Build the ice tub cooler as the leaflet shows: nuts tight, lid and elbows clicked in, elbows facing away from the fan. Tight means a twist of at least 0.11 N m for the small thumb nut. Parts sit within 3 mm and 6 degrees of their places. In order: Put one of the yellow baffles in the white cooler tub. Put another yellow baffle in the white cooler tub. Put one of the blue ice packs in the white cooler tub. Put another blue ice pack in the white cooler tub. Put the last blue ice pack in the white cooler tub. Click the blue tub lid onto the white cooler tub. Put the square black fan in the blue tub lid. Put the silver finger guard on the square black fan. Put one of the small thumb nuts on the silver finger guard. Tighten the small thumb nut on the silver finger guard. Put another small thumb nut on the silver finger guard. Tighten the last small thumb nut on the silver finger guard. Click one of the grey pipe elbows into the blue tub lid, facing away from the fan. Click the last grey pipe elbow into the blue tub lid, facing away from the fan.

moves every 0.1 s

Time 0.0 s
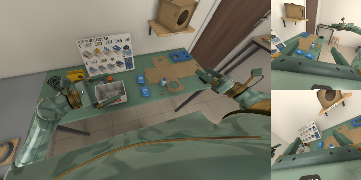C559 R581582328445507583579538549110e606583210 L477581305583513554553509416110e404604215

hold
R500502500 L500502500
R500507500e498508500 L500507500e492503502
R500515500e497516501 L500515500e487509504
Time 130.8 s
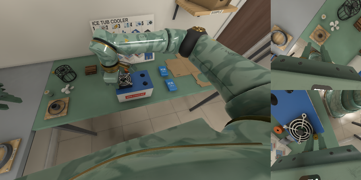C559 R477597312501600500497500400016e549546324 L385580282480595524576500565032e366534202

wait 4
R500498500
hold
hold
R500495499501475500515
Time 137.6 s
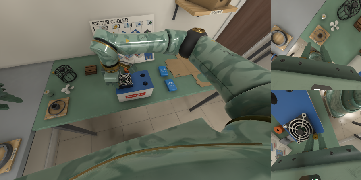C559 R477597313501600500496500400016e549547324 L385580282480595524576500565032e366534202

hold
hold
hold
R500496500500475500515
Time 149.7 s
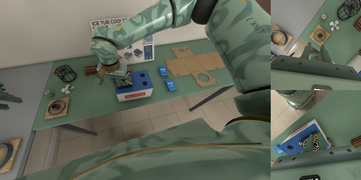C559 R477596314501600501403500523017e545519323 L385580282480595524576500565032e366534203

R500507500499561501500
R500506500499561501500
R500506500500562502500e502517503
R500506500500562502500
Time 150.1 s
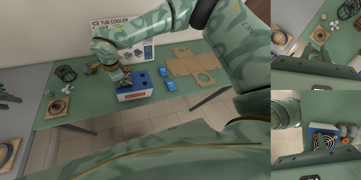C559 R477597314501600501456500590016e546523324 L385580282480595524576500565032e366534203

R500506499499561502500
R500506499499561501500
R500506499499562501500
R500506499499562501500
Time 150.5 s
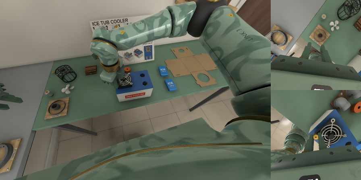C559 R477597314500600501543499590016e548528325 L385580282480595524576500565032e366534203

R500506499499562501500
R500506499499561501500
R500505499499561501500
R500505499499562501500
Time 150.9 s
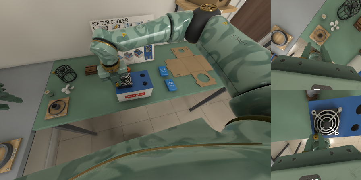C559 R477597314501600501597499524016e548533325 L385580282480595524576500565032e366534203

R499505499499562502500
R499505499499561502500
R499505499499561502500
R499505499499562502500
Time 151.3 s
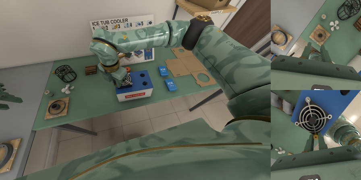C559 R477597314501600501580500439016e548540325 L385580282480595524576500565032e366534203

R499505499499562502500
R499502499499562502500
R499500499499557502500
R499499499500537501500
